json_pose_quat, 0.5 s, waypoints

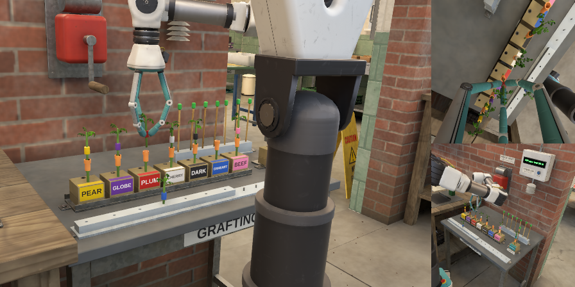R 462 67 159, 0 0 -100, -99 -12 0, 7, tips 0 -9 199, 9 6 200, -9 5 199. Camera -446 414 401, 83 -49 -27, -50 -86 5
{"arm": {"position": [0.462, 0.067, 0.159], "rotation": [0.001, 0.747, -0.664, -0.001], "gripper": 0.007, "thumb": [0.000, -0.009, 0.199], "index": [0.009, 0.006, 0.200], "middle": [-0.009, 0.005, 0.199]}}

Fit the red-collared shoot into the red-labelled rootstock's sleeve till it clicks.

{"arm": {"position": [0.463, 0.069, 0.143], "rotation": [0.000, 0.747, -0.665, 0.000], "thumb": [0.000, 0.006, 0.193], "index": [-0.010, -0.006, 0.191], "middle": [0.010, -0.005, 0.190]}}
